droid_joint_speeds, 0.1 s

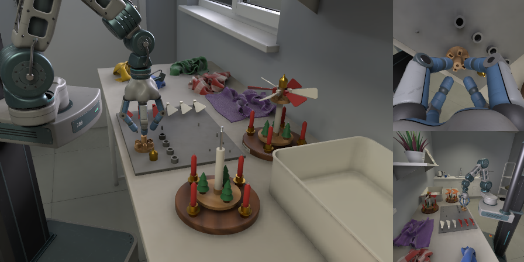R joints 64 -108 14 129 1 37 111, 349 55 91, 1 -1 -100, 38 -92 1, 36, tips 0 -27 157, 27 0 158, 0 27 157, -28 0 158. Torso joints 582. Base. Camera 683 -854 563, -16 88 -45, 98 19 3

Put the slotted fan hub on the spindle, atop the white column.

[0.00, -0.01, -0.01, 0.01, 0.00, 0.00, 0.00, 0.77, 0.000, 0.000, 0.000, 0.000, 0.000, 0.000, 0.000, 0.000, 0.000, 0.000, 0.000, 0.000, -0.001, 0.000, 0.000, 0.00]
